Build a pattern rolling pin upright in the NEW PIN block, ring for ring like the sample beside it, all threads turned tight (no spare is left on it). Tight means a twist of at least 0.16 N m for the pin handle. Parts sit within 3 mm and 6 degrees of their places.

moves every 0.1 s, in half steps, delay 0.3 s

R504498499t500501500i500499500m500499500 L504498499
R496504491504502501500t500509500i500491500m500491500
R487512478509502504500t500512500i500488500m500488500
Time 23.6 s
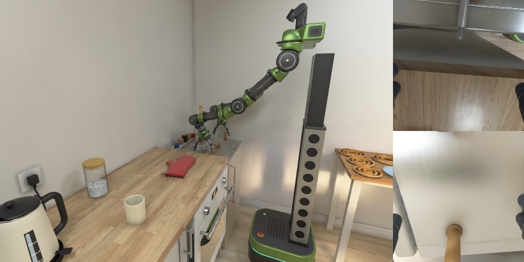C516 R556641718500600500408500540126t500425646i512574647m488574647e615554692 L512641616500600500592500460126t500575645i512426647m488426647e571554591

R479520466516504507500t500511500i500489500m500489500
R477522460520506508500t500510499i500490499m500490499
R479520457520506510500t500511500i500489500m500489500
R483516455520506510500t500511500i500489500m500489500 L504496497
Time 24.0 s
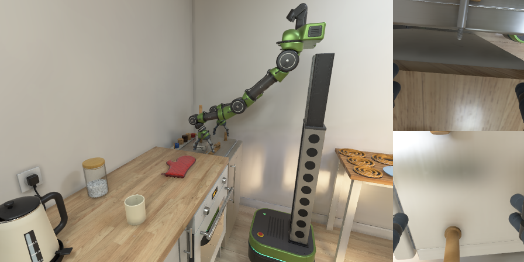C516 R555642717499600502409499540116t500433646i512566647m488566647e614554691 L512641616500600500592500460126t500575645i512426647m488426647e571554591

R488510453520504510500t500512500i500488500m500488500
R490506453520504510500t500511500i500489500m500489500
R494502452520506510500t500511500i500489500m500489500
R496498452520506510500t500511500i500488500m500488500
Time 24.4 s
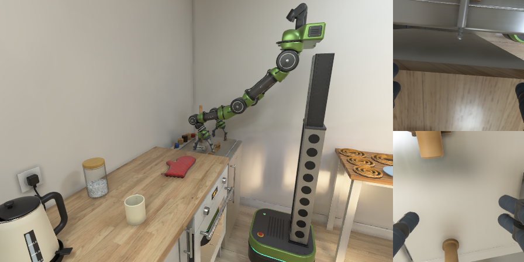C516 R550646709494599515410488543087t500447646i512551647m488551647e615557685 L512641616500600500592500460126t500575645i512426647m488426647e571554591

R500494449520506510500t500512500i500488500m500488500
R502492449520504510500t500508500i500493500m500493500
R506492448518504510500t500509498i500493499m500493499
R506490450518504510500t500504500i500496500m500496500
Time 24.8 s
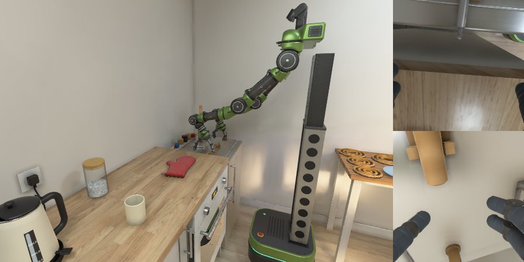C516 R549646702489596527413478544060t500461646i512538647m488538647e620562678 L512640616500600500592500460126t500575645i512426647m488426647e571554591

R508488449521506512500t500509498i500493499m500493499
R508486449521506512500t500517495i500486497m500486497
R508488447520506510500t500504499i500497499m500497499
R506486448520504510500t500494502i500503501m500503501
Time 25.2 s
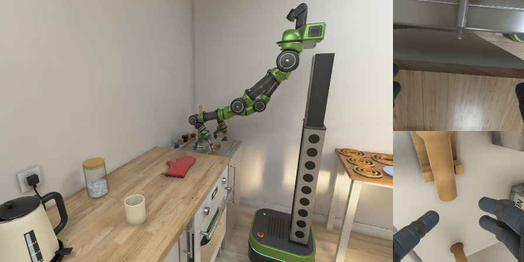C516 R549645693485591538415468543044t500470645i512530646m488530646e626567671 L512640616500600500592500460126t500575645i512426647m488426647e571554591

R508488447518504510500
R508488449518504510500
R506490452518504510500
R503496456518504510500
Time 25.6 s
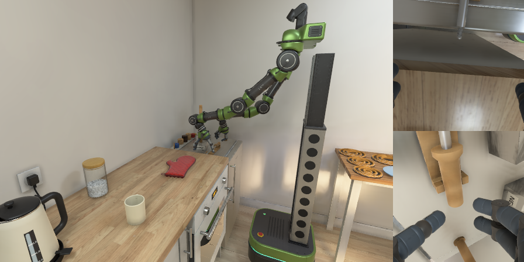C516 R550643686481586548419459541031t500477644i512524645m488524645e631570666 L512640616500600500592500460126t500575645i512426647m488426647e571554591

R496508470514504509500
R488524490
R486526501
R491518506
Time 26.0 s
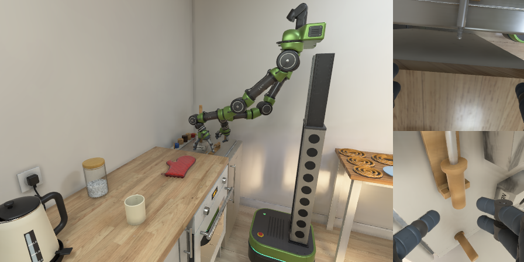C516 R550641678477579558422450538041t500470646i512528647m488528647e634572661 L512640616500600500592500460126t500575645i512426647m488426647e571554591

hold
hold
hold
hold
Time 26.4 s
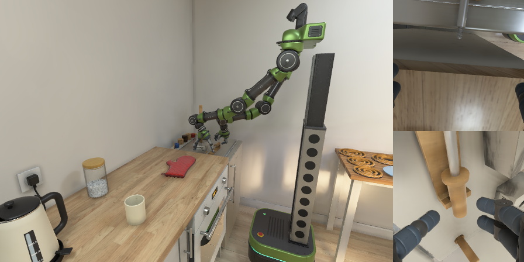C516 R548645677477576561424447537041t500470646i512528647m488528647e631570660 L512641616500600500592500460126t500575645i512426647m488426647e570554591

hold
hold
R504498499
hold
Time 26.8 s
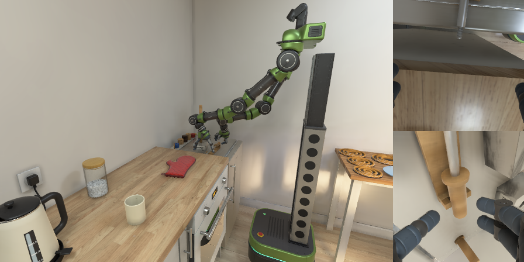C516 R548645677476576560424447537041t500470646i512528647m488528647e631570660 L512640616500600500592500460126t500575645i512426647m488426647e571554591

hold
hold
R500500502t500501500i500499500m500499500
R495510505t500503500i500498500m500498500
R487524509t500508498i500494499m500494499
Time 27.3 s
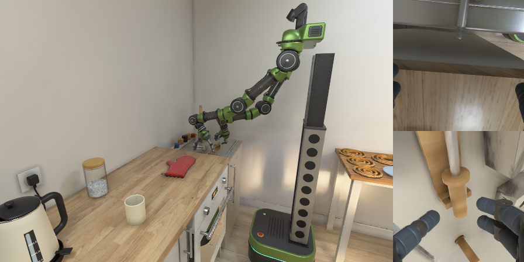C516 R548645677476576560424447537041t500470646i512528647m488528647e631570660 L512640616500600500592500460126t500575645i512426647m488426647e571554591

R480536510t500503499i500498499m500498499
R478542511t500500501i500499500m500499500
R478538511t500498501
R481532508
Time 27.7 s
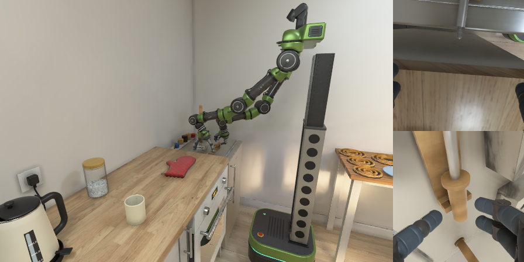C516 R547648677476576561424447537034t500475645i512525646m488525646e629569660 L512640616500600500592500460126t500575645i512426647m488426647e571554591

R489518506
R496508503
hold
Rt500504500i500496500m500496500
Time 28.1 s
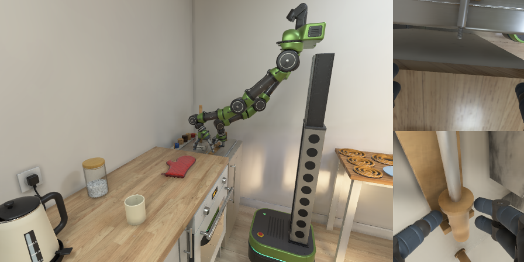C516 R543654679476576561424447537035t500473646i512526646m488526646e621564660 L512641616500600500592500460126t500575645i512426647m488426647e571554591

Rt500511500i500488500m500488500
Rt500507498i500495499m500495499
R502498502t500517494i500487496m500487496
Rt500525488i500481492m500481492
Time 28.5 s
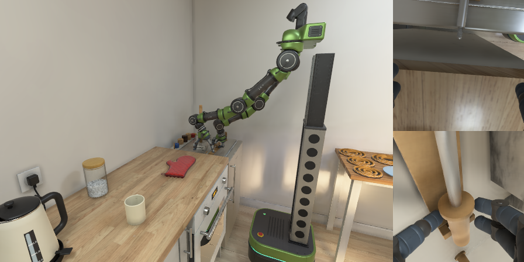C516 R542655679476576560424447537032t500475645i512524647m488524647e618562660 L512640616500600500592500460126t500575645i512426647m488426647e571554591

Rt500526487i500479491m500479491
Rt500526487i500479491m500478491
hold
Rt500525488
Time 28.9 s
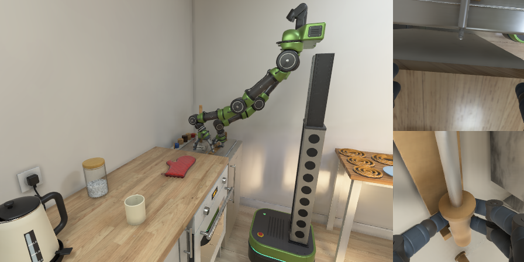C516 R542655679476576560424447537019t500482644i512518646m488519646e618562660 L512641616500600500592500460126t500575645i512426647m488426647e571554591

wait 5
R502494500
R502474500
R502452500
R505432503498502502500
R506426507495504507500
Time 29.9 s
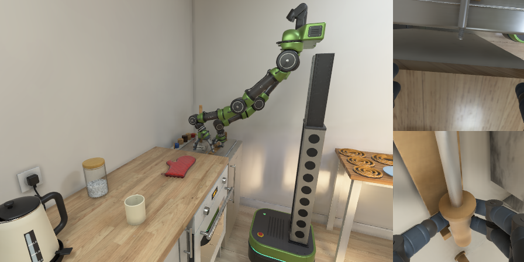C516 R542655679476576561424447537019t500483644i512518646m488519646e618562660 L512641616500600500592500460126t500575645i512426647m488426647e571554591

R508440519491508516500
R508458531485512528500
R512474538483516536500
R513480542479516539500
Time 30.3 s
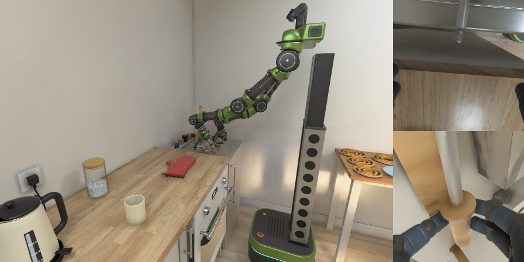C516 R542646680476576560425446538019t500482644i512518646m488519646e624566660 L512641616500600500592500460126t500575645i512426647m488426647e571554591

R515480542480516541500
R517480541478514541500
R516478540480514541500
R514476538480516541500
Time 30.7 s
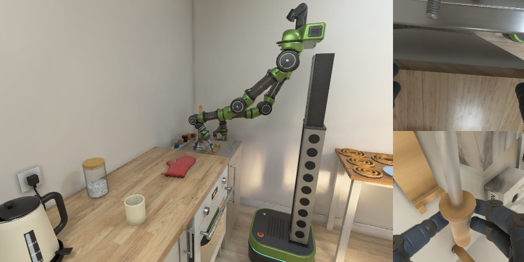C516 R543641685467577555438439549019t500482644i512518646m488519646e636573665 L512641616500600500592500460126t500575645i512426647m488426647e571554591

R512474538480516541500
R510474539480516541500
R506474538479516539500
R502474538479518539500
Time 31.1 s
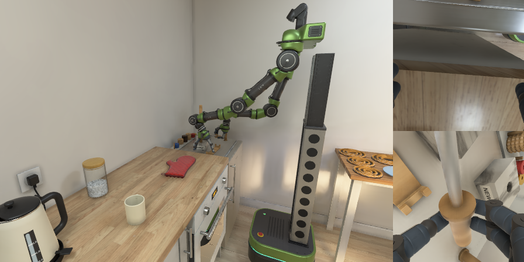C516 R545637692454574549458433562019t500482644i512518646m488519646e650578668 L512640616500600500592500460126t500575645i512426647m488426647e571554591

R498472539479518539500
R496474542479520539500
R490474543481522539500
R487476546481522539500
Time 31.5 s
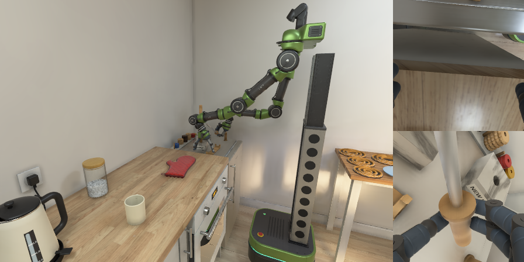C516 R545633698443568545480434573019t500482644i512518646m488519646e659580669 L512640616500600500592500460126t500575645i512426647m488426647e570554591

R481478547479524537500
R476482550479524535500
R470484551476524533500
R464488554476524533500
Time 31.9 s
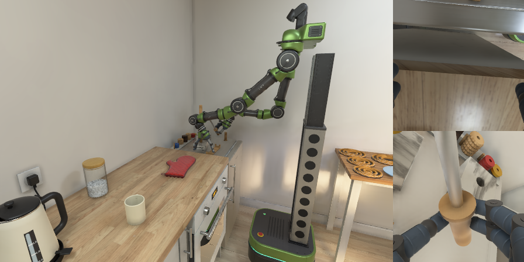C516 R544630704435561545500440580019t500482644i512518646m488519646e664581669 L512640616500600500592500460126t500575645i512426647m488426647e570554591

R460488555476526532500
R455490558476528532500
R450490557475528530500
R445490558475528530500
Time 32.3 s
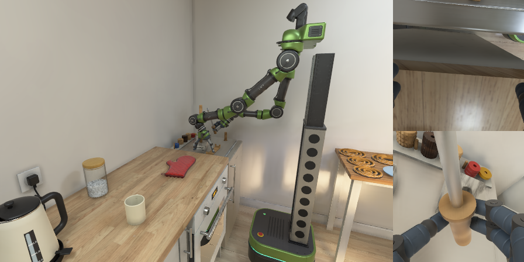C516 R538627714429552548525455586019t500483644i512518646m488519646e662580671 L512640616500600500592500460126t500575645i512426647m488426647e570554591

R442490557475528528500
R439490560475530528500t500524489i500479491
R438490558475530526500
R440492555476530523500
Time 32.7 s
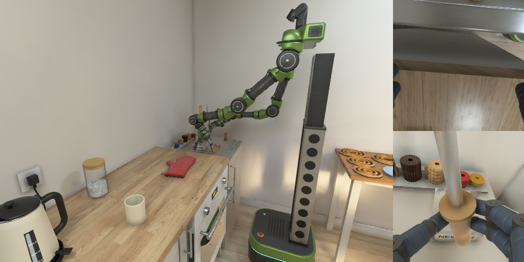C516 R531626723429548551543471586019t500483644i512518646m488519646e655579675 L512640616500600500592500460126t500575645i512426647m488426647e571554591

R457510539483522516500
R478530521
R495530505
R502516500500502502500
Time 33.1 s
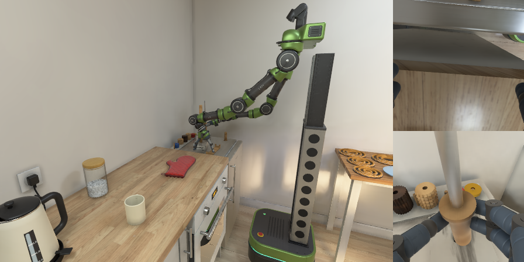C516 R519624734431544557562494578019t500483644i512518646m488519646e644575680 L512640616500600500592500460126t500575645i512426647m488426647e571554591

hold
hold
hold
hold
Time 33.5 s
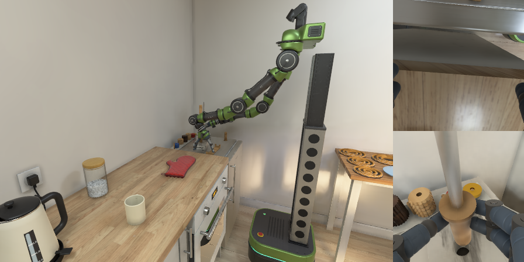C516 R516629737433544559566500575019t500483644i512518646m488519646e638572683 L512641616500600500592500460126t500575645i512426647m488426647e571554591

hold
hold
R504496497
R504494497
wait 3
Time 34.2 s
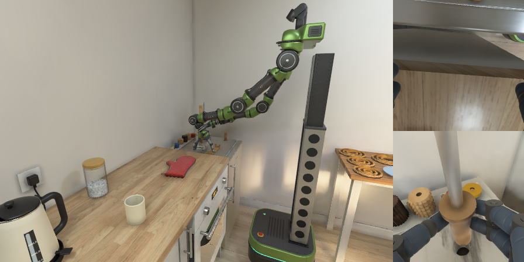C516 R516629737433544560566500575019t500483644i512518646m488519646e638572683 L512640616500600500592500460126t500575645i512426647m488426647e571554591

R503508495498500498500
R504518491493500497500
R504524491
R503522493
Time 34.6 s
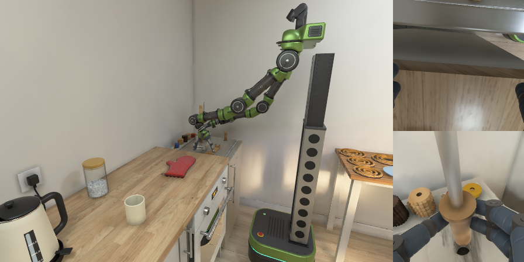C516 R516629737433544560566500575019t500483644i512518646m488519646e638572683 L512641616500600500592500460126t500575645i512426647m488426647e571554591

R504520497498500498500
R502520500
R504528499
R502538498
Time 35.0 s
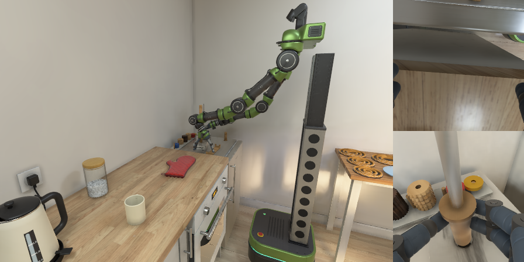C516 R516633736433547558566501575019t500483644i512518646m488519646e637572683 L512640616500600500592500460126t500575645i512426647m488426647e571554591

R502542498
R502540498
R504528497
hold
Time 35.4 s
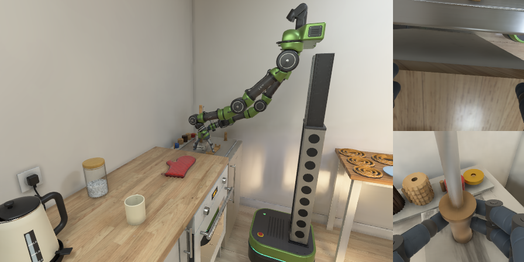C516 R516639736434547558566501575019t500483644i512518646m488519646e634570685 L512640616500600500592500460126t500575645i512426647m488426647e571554591

hold
hold
hold
R502496500t500518493i500483494m500483494 L480486504501498504500
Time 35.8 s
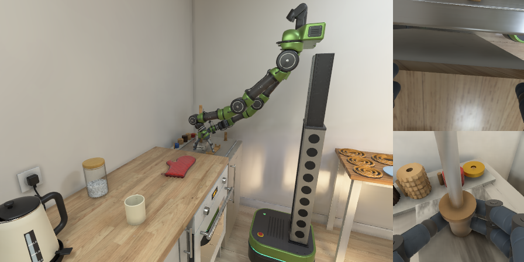C516 R516644736434547558566501575019t500483644i512518646m488519646e628566687 L512641616500600500592500460126t500575645i512426647m488426647e571554591

Rt500506498i500494498m500494498 L457472509500496508500
Rt500499500i500501500m500501500 L424452507501492516500
R505496495t500498500i500502500m500502500 L408442499502488522500
R519486482t500497500i500503500m500503500 L399438478506484527500
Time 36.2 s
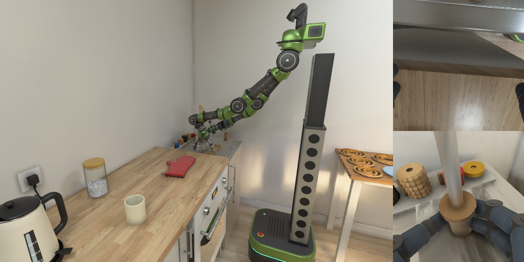C516 R516644736434547558566501575019t500482644i512518646m488519646e628566687 L511640617499600500592501461126t500575645i512426647m488426647e570554591

R538474466502498502500t500501500i500500499m500501500 L401442455507480533500
R548454447509494502500t500496500i500504500m500505500 L414452430508478537500
R550436435518488507500t500486501i500512500m500513501 L431458410508478539500
R542424426528480508500t500481501i500518500m500516501 L453464391508478541500
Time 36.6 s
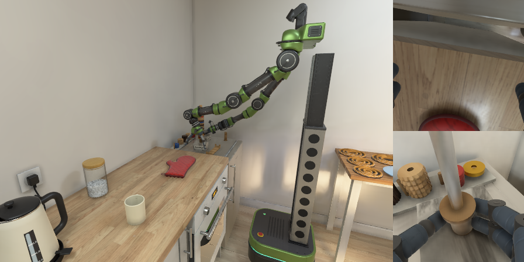C516 R517643735434548558566501575026t500479644i512523647m488522646e629567687 L494631616487599501594513467126t500575645i512426647m488426647e563546592

R532420426535476509500i500514500 L474466381508478541500
R520418429537472509500i500507500m500508500 L497466376506480542500
R514418430538472508500 L515460376506480540500
R512418430538472508500 L530454377506482538500
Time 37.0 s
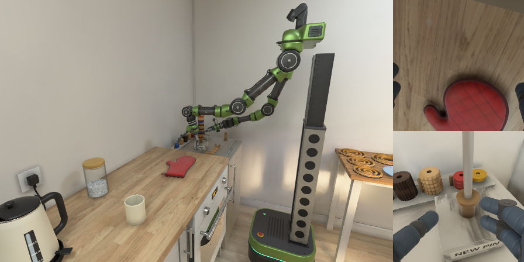C516 R524633724428539557560495580052t500466645i512536647m488534647e647576677 L482624601465594503592535481126t500575645i512426647m488426647e567554582

R514418430538472508500t500499500 L541448379505482534500
R514416428538472508500 L545444382506484529500
R512416428538470506500 L545442389505484525500
R510416429538470506500 L538448408504486520500
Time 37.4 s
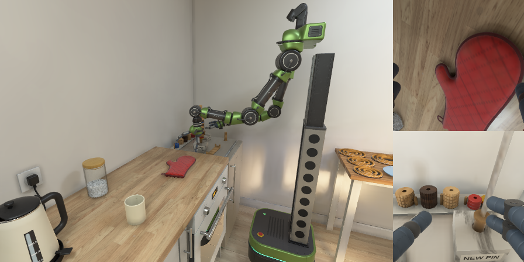C516 R526619712418524552548479585061t500461645i512539647m488539647e659580671 L484617580445583501583555492126t500575645i512426647m488426647e583568571

R510416431536472507500 L528458429502488512500
R510416431537472509500 L516472460
R510416431538472508500 L508486480
R510414431538472508500
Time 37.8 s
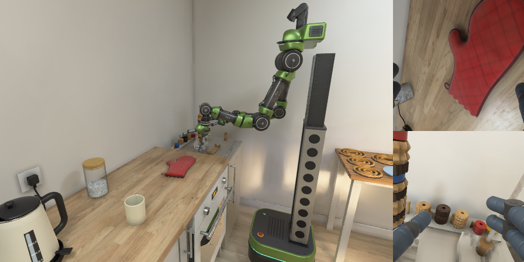C516 R528605700409510541534461586062t500460645i512539647m488539647e666581668 L490608562434575499575566501126t500575645i512426647m488426647e597575564

R512414430538472506500
R512412430538472506500
R515414432536472507500 L502496502500500502500
R512424438532474508500
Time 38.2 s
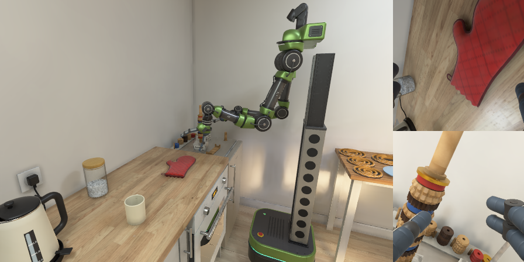C516 R529593689404500529524446581062t500460645i512539647m488539647e671581667 L491606558433574497574567503126t500575645i512426647m488426647e599576563

R510438451526480507500 L502498502
R506460468517488505500
R503478485509494502500
hold
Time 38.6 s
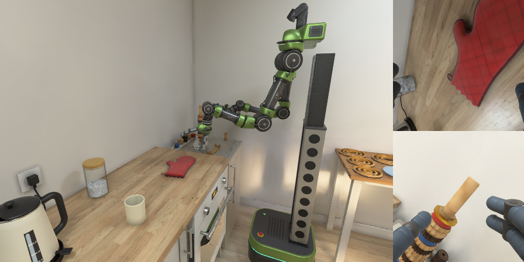C516 R531577676401492511514430570062t500460645i512539647m488539647e672581666 L491606558432574498574568503126t500575645i512426647m488426647e599576563

hold
hold
hold
hold
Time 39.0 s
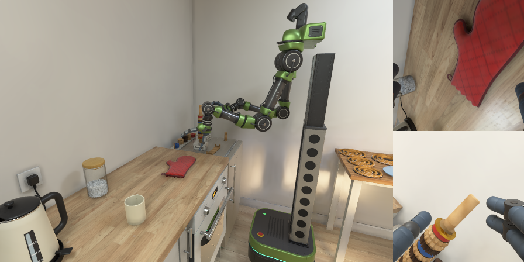C516 R531573673401490506512426566062t500460645i512539647m488539647e672581666 L491606559432574498574568503126t500575645i512426647m488426647e599576563

R504500501 L504496501
hold
L504496501
hold
R502500502
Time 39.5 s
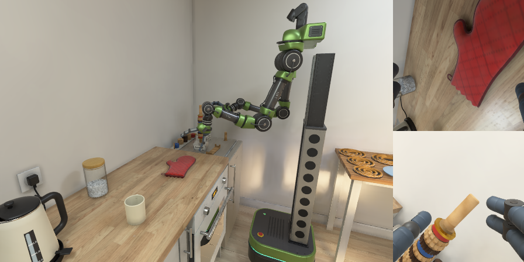C516 R531573673401490506512426566062t500460645i512539647m488539647e672581666 L491606559432574498574568503126t500575645i512426647m488426647e599576563

hold
hold
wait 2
B500497506
B501492518
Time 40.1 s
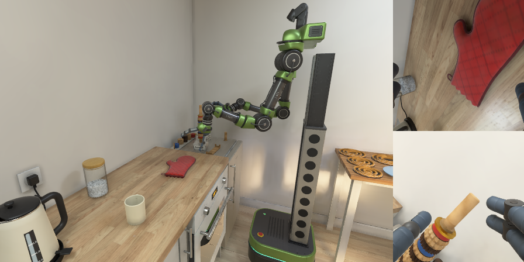C516 R531574673401490506512426566062t500460645i512539647m488539647e672581666 L492606559432574498574568503126t500575645i512426647m488426647e600576563

B501485533
L505496503 B502479546
B502473557
B503469566
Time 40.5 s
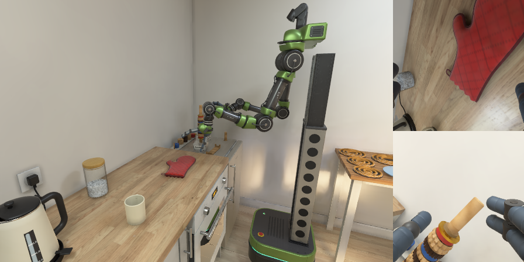C516 R529574670401490503510426566062t500460645i512539647m488539647e671581667 L494606554433574495574568506126t500575645i512426647m488426647e601576563

B504467573
R502498502 B504465577
B504465579
B504466577
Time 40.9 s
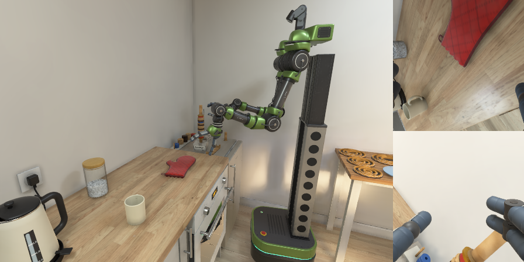C516 R524574657401490486498426567062t500460645i512539647m488539647e665581676 L509605536434574484571568518126t500575645i512426647m488426647e612576562

B504468572
B503471564
B503475554
B502481542
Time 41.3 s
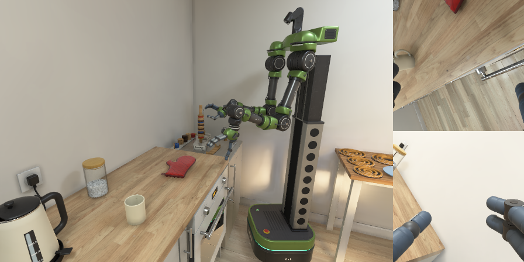C516 R520574636407490465483426565062t500460645i512539647m488539647e653581687 L532605516439574470566568533126t500575645i512426647m488426647e627576564

B501487529
B500494515
hold
hold
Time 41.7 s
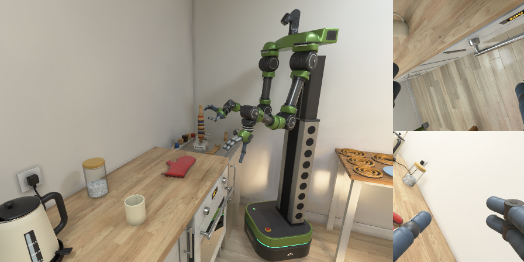C516 R520574624413490451474426562062t500460645i512539647m488539647e643581693 L550605506445574461560568543126t500575645i512426647m488426647e637576567

hold
hold
hold
hold
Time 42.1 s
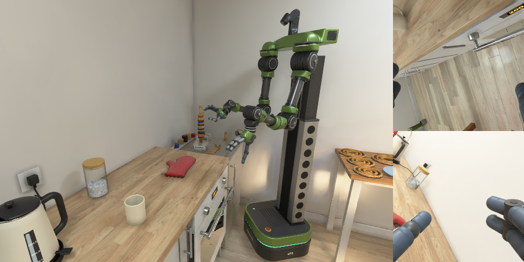C516 R520574621414490450473426562062t500460645i512539647m488539647e642581694 L552606504445574460559568544126t500575645i512426647m488426647e639576568

R503502504 L503502504
R502512502e498514498 L502512502e498514498
R502528502e498530498 L502528502e498530498
R502544502e498546498 L502544502e498546498
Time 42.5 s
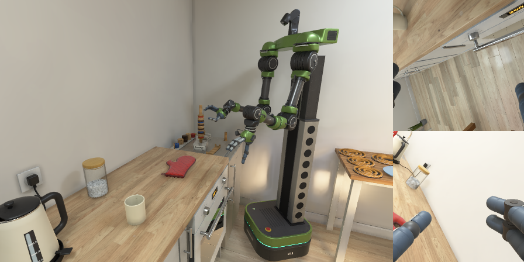C516 R520574622414490450473426562062t500460645i512539647m488539647e642581694 L552605504445574460559568544126t500575645i512426647m488426647e639576568

R502558502e498552500 L500556502e500552500
R502564502e500554500 L500562502e500554500
R502560502e500554500 L502560502e500554500
R502554502e498554498 L502554502e500554500
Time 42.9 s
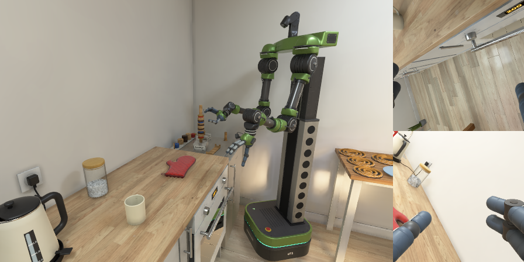C516 R520578622414490450473426562062t500460645i512539647m488539647e642585694 L552610504445574460559568544126t500575645i512426647m488426647e639580568

R502552502e498554498 L502550502e498554498
R502552502e498554498 L502550502e498554498
R502552502e498554498 L502550502e498554498
R500554502e498554498 L502554502e498554500
